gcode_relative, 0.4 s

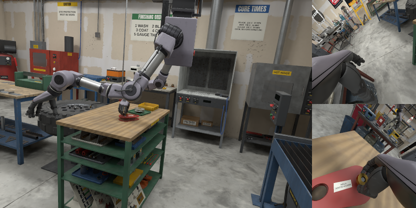R 427 -364 55, 1 -1 -100, 10 99 -1, 30, tips 15 26 124, 23 71 125, 5 70 125, -12 65 122, -32 65 109. L 593 424 220, 0 0 -100, -100 0 0, 96, tips 15 12 123, 26 -105 124, 5 -106 125, -16 -106 122, -40 -102 103. Base. Camera -73 1285 536, 14 -97 -21, -98 -16 9

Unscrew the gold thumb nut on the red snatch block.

T1 G91 G1 X0.9 Y0.2 Z0.9 A0.2 B-0.1 C40.9 S14.7
T1 M100 (thumb) 0.0 -1.3 0.2
T1 M100 (index) 0.0 0.4 0.5
T1 M100 (middle) 0.0 1.7 0.6
